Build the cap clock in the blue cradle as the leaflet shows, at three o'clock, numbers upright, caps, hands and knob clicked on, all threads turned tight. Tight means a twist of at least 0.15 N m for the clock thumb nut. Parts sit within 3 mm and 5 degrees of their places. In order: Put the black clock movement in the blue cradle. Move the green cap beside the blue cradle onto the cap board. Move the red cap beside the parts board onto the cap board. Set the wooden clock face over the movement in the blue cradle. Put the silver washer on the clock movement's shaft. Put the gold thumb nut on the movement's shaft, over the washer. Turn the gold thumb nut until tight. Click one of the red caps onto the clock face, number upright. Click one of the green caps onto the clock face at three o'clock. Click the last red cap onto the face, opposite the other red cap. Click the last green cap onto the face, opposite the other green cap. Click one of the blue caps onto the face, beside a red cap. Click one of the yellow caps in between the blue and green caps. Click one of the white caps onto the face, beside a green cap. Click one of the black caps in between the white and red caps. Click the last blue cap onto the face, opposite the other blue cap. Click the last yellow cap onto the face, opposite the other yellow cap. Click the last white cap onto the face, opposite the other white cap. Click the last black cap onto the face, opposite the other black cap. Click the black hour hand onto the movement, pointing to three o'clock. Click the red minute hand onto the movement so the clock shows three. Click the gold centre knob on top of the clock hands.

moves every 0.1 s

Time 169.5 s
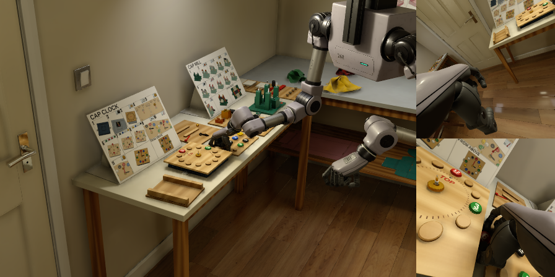C525 R516759765498600496423501563013t516526608i522563609m505544571r489540563l473538557e612705781 L612716616500600500600500502028t516483609i524424610m505457574r489460565l473462559e709687643

Rr500501498l500501498
Ri500495498m500500498r500501498
Rt501506498i500494498m500500498r500501498l500501498
Rt501507498i500493498m500501498
hold
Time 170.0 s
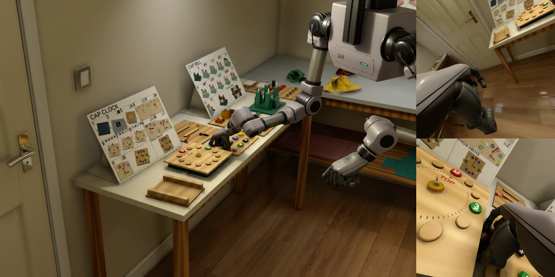C525 R516759765498600496423501563013t515526608i522563610m505544567r488541560l473539554e612705781 L612716616500600500600500502028t516483609i524424610m505457574r489460566l473462559e709687643

Rt501508497i499492496m500501497r500501498l500501498
R500500500
R500497500
R500491500m500500498r500501498l500500499
R500489500t501505498i500495498
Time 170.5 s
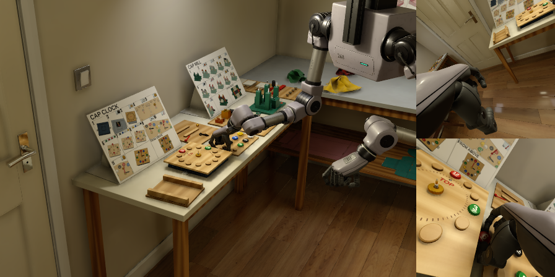C525 R516756765498600496423501563013t515526609i522563610m505545564r488543557l472540552e612705781 L612716616500600500600500502028t516483609i524424610m505457574r489460565l473462559e709687643

Rt501504498r500500499
Rm500500501r500499501
R500500500l500500501
hold
R495489502499495501500
R487470506495487502500
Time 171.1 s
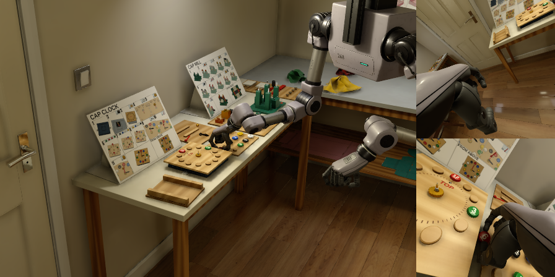C525 R515754765498600496421501561013t515526609i522563610m505545564r488542557l472540552e612705782 L612716616500600500600500502028t516483609i524424610m505457574r489460566l473462559e709687643

R482464498491479502500
R484474477488471502500m500499501
R488487456487467501500t501505498
R492497445487469500500t501506498i500494497m500500499r500500499l500500499
R495505440488473499500t501507498i500493497r500501499
